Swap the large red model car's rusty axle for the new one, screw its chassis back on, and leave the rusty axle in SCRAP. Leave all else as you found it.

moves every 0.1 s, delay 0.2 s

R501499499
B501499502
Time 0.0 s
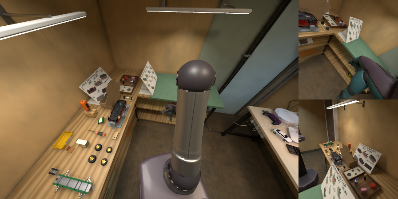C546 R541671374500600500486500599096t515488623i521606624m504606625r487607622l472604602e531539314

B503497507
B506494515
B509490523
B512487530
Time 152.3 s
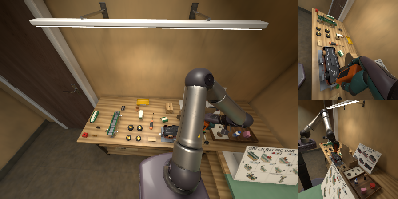C546 R595658342501600502430499572036t515520624i521571625m503571625r487569622l472567609e546556333

R498501508501496500500
hold
hold
hold
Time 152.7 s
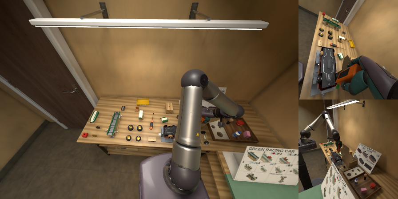C546 R593660351500600502423499563036t515520624i521571625m503571625r487569621l472567609e544560336

hold
hold
R500499494
R500500490
R500501490
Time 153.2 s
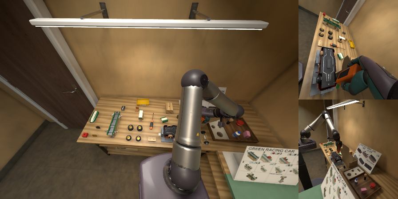C546 R593660352500600503422498563036t515520624i521571625m503571625r487569621l472567609e545560336

R500503494
R500504498
R500506499
R500507499
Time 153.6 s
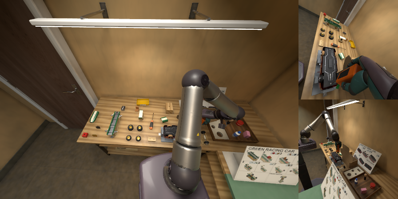C546 R593661350500600503422498563036t515520624i521571625m503571625r487569621l472567609e545560336

R500507498
hold
R500501499
hold
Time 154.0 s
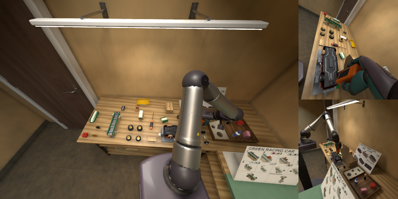C546 R593664349500600503422498563036t515520624i521571625m503571625r487569621l472567609e546561337

hold
R499502499
R499505499
R499507499
R500508499r501496499
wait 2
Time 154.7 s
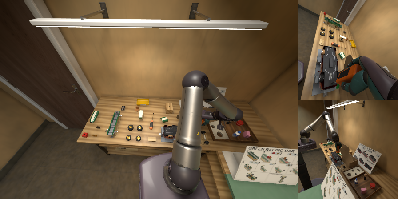C546 R593664350500600503422498563036t515520624i521571625m503571625r487569621l472567609e547562338

Rt503534488m501490497
hold
hold
R499506499
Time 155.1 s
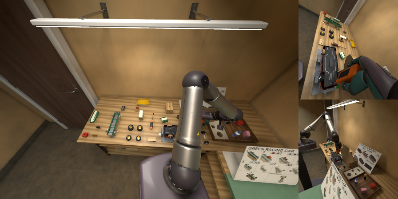C546 R593664350501600503422498563036t516520624i521571625m503571625r487569621l472567609e547562338

hold
hold
R500506498
hold
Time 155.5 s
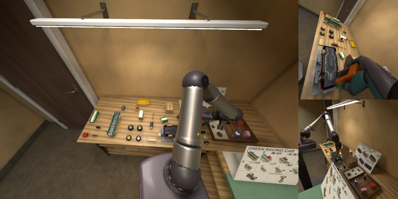C546 R593664350500600504422498563035t517521624i521572625m504571625r487569621l472567609e547562338

hold
hold
R500506499
hold
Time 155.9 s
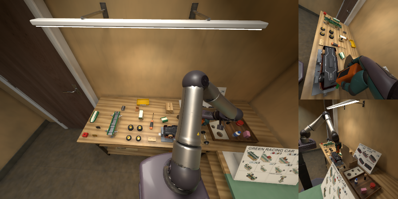C546 R593664350500600504422498563035t517521624i521572625m504571625r487569621l472567609e547561338

hold
hold
hold
hold
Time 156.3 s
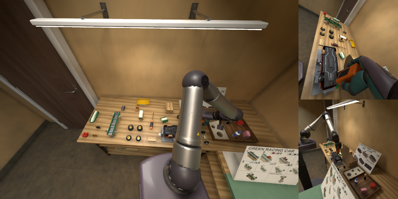C546 R593664350500600504422498563035t517521624i521572625m504571625r487569621l472567609e547561338

hold
hold
R500503498499499500500
R501501498499497500500
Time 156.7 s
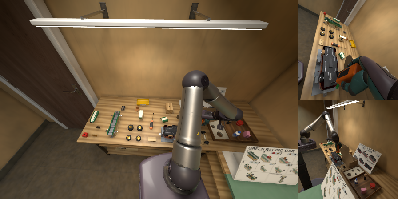C546 R593664350500600503422498563035t517521624i521572625m504571625r487569621l472567609e547561338

R501499499499496500500
R501497499500496500500
R500496498500496500500
R500496498500495500500
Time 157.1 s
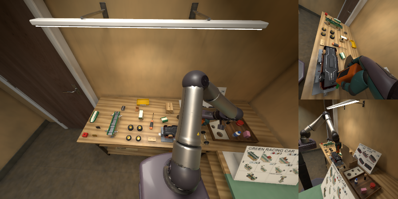C546 R593664350500600503421499561036t517521624i521572625m504571625r487569621l472567609e547562338

R500494498500495500500
R500494499500496500500
R499495499500497500500
hold
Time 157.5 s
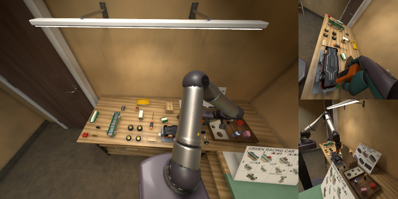C546 R593663349500600503417499556036t517521624i521572625m504571625r487569621l472567609e547561337

hold
R500498499
hold
hold
R500494498
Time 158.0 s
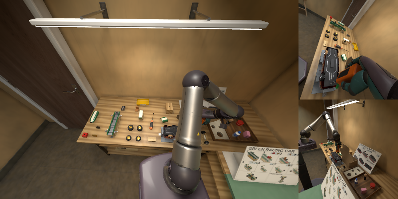C546 R593662350500600503416499554036t517521624i521572625m504571625r487569621l472567609e546561337

R498489499
R488483499500499500500
R476480500500498500500
R457483502500496501500
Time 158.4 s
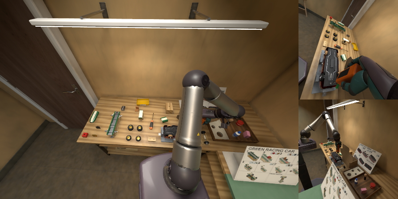C546 R593660349500600503416499554036t517521624i521572625m504571625r487569621l472567609e546560337

R443488503500496501500
R433495504500495501500
R429498503500495500500
R428501503500494500500e454484476
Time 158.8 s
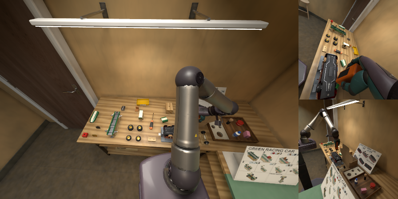C546 R582656351499600502414498551036t517521624i521572625m504571625r487569621l472567609e536554332

R429503503500494500500
R431506503500494501500
R434509503500495501500
R445509502500496501500
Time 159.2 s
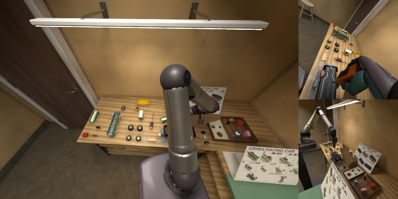C546 R558656352499600502411499546036t517521624i521572625m504571625r487569621l472567609e521548324

R459508501500497501500
R477504500
R490502500
R498500499500500500500
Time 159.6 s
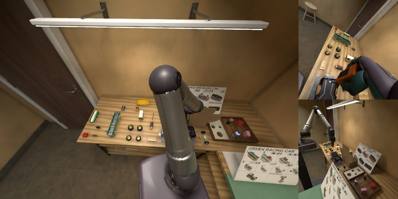C546 R537659354499600502409498541036t517521624i521572625m504571625r487569621l472567609e512545318

R500499499
hold
hold
hold
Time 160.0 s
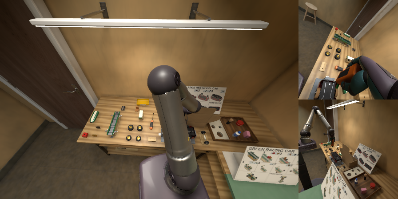C546 R535660354499600502409498541036t517521624i521572625m504571625r487569621l472567609e510545317

hold
hold
R502499499
hold
R502499499
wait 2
R502500498
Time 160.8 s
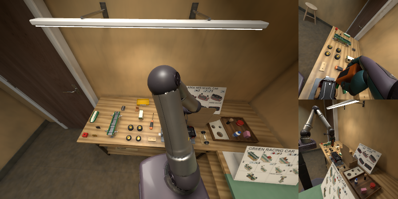C546 R536660354499600502409498541036t517521624i521572625m504571625r487569621l472567609e511545318

R504502496
R503505496
R502507497
R501508499
R501508499
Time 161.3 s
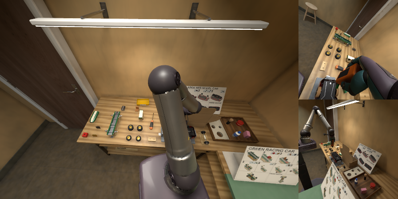C546 R536661353499600502409498541036t517521624i521572625m504571625r487569621l472567609e511546319

R501506499
hold
hold
hold
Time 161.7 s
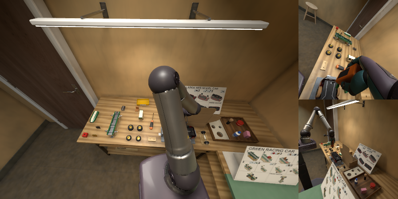C546 R536664353498600502409498541036t517521624i521572625m504571625r487569621l472567609e511548321

R500502499
R500505499
R500508499
R499509499
R500507499
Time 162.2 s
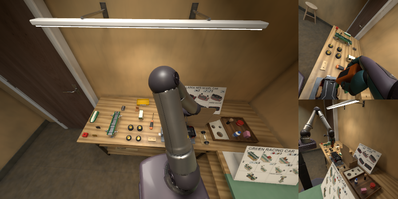C546 R536665353498600502409498541036t517521624i521572625m504571625r487569621l472567609e511548322

hold
hold
hold
hold
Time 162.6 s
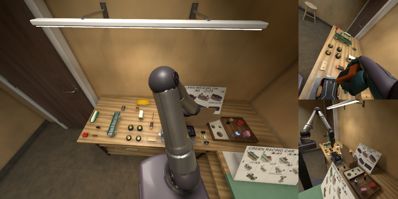C546 R536665354498600502409497541036t517521624i521572625m504571625r487569621l472567609e511549323

hold
R501505498
hold
hold
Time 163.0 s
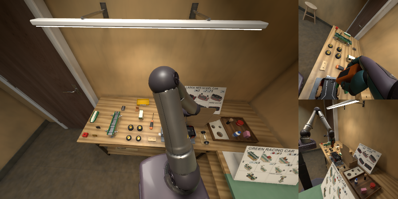C546 R536665354498600502409497541035t517521624i521572625m504571625r487569621l472567609e511548323

hold
hold
hold
R501505499
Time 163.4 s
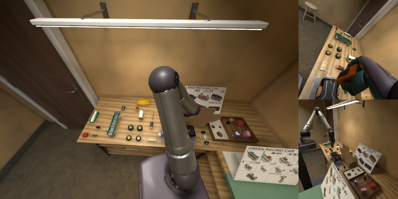C546 R536665354498600502409497541035t517521624i521572625m504571625r487569621l472567609e511548323

hold
hold
hold
hold
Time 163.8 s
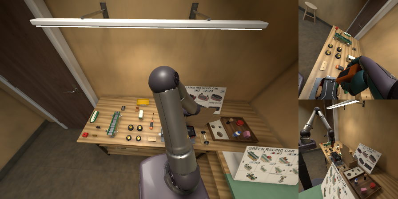C546 R536665354498600502409497541036t517521624i521572625m504571625r487569621l472567609e511548323

hold
hold
hold
R501503498500498499500
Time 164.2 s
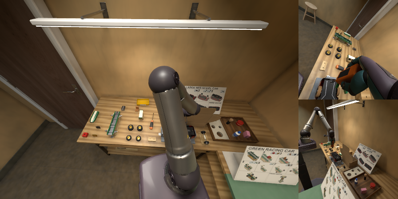C546 R536665354498600502409497541036t517521624i521572625m504571625r487569621l472567609e511548323

R501502498500497499500
R502500498500496499500
R502499498499495500500
R502498498499495500500
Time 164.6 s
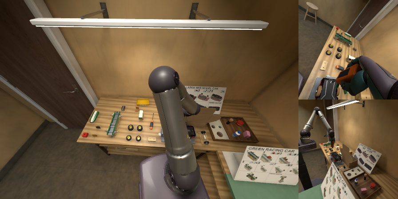C546 R536665354498600502408497539036t517521624i521572625m504571625r487569621l472567609e511548322

R502497499500495500500
R501497499500495499500
R501497499500495499500
R501497498500495500500
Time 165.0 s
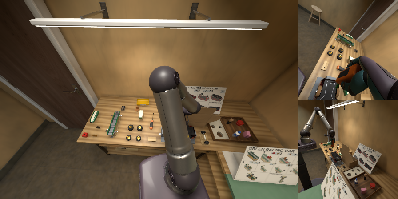C546 R536664353498600502406498534036t517521624i521572625m504571625r487569621l472567609e512548322

R501496498500496500500
R501495499500496500500
R501494499500496500500
hold
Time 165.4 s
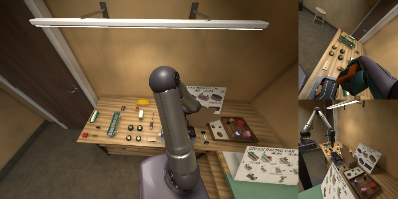C546 R536663353499600501404498529036t517521624i521572625m504571625r487569621l472567609e512548322

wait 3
R500499499
R500500500
R500502500
R500504500
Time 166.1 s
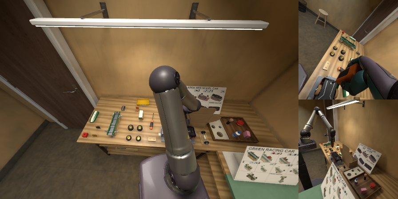C546 R537662353498600501403498526036t517521624i521572625m504571625r487569621l472567609e512548322

R500506499
R500507499
R499509498
R499510498
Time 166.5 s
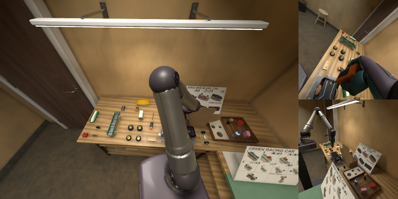C546 R536663353498600501403498526036t517521624i521572625m504571625r487569621l472567609e512549323

R500509499
hold
hold
hold
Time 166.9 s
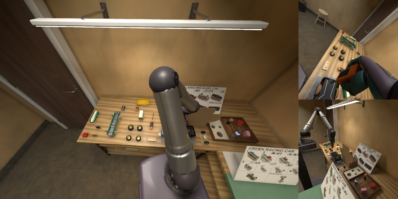C546 R536665354498600502403498526036t517521624i521572625m504571625r487569621l472567609e512550324

hold
hold
hold
hold
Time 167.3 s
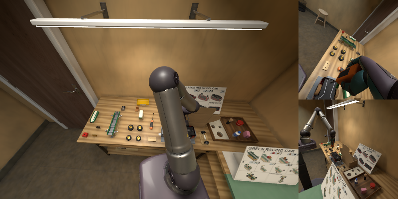C546 R536665354498600502403497526035t517521624i521572625m504571625r487569621l472567609e512550325

hold
hold
R502505498500498499500
R502503498
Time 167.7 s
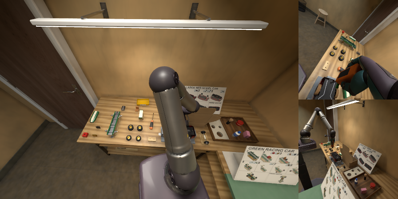C546 R536665354498600502403497526035t517521624i521572625m504571625r487569621l472567609e512550325

R502501498500497500500
R502500499499496500500e497504504
R502498499499496500500
R502497499500496499500
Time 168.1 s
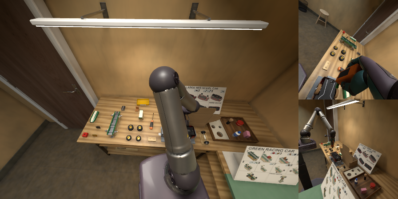C546 R536665354498600502403498524036t517521624i521572625m504571625r487569621l472567609e512549324

R502496498500497499500
R502496498500496500500
R501496498500496500500
R501496499500496500500
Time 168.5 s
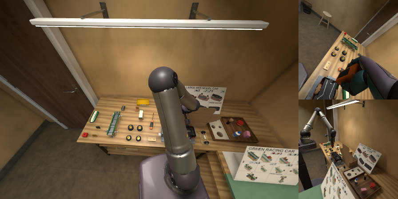C546 R536664354498600501402498520036t517521624i521572625m504571625r487569621l472567609e511550324

R501493499500497500500
R501492499500497500500
R501491499500496500500
R501491499
